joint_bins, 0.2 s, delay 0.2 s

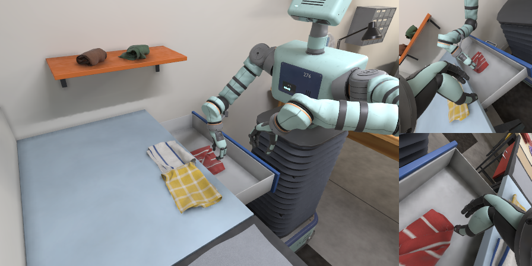R joints 39 21 -27 106 92 -127 12, 432 -92 799, -2 -31 -95, 10 94 -31, 30, tips 12 18 104, 18 60 105, 3 61 105. L joints 90 74 -76 113 137 -62 -25, 446 140 972, 0 0 -100, 0 100 0, 36, tips 13 -15 104, 18 -64 106, 3 -64 105. Torso joints 209. Base. Camera 975 529 1414, -49 -69 -53, -82 57 3

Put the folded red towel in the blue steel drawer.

117 128 137 136 113 136 137 110 128 127 128 128 129 128 128 129 128 128 128 128 128 128 128 128 113 128 128 128 128 128 128 128 128 128 128 128 128 128
